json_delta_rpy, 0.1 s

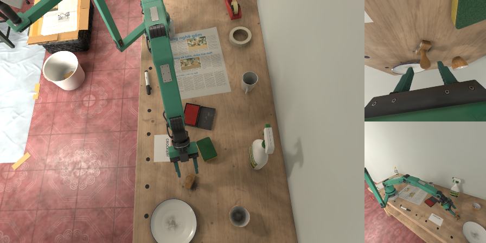R 653 -462 85, 58 -41 -71, 58 82 0, 61. Camera 821 -550 1108, -30 21 -93, 72 69 -8

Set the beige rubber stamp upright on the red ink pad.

{"arm": {"position": {"x": 6.3, "y": -4.3, "z": -7.2}}}
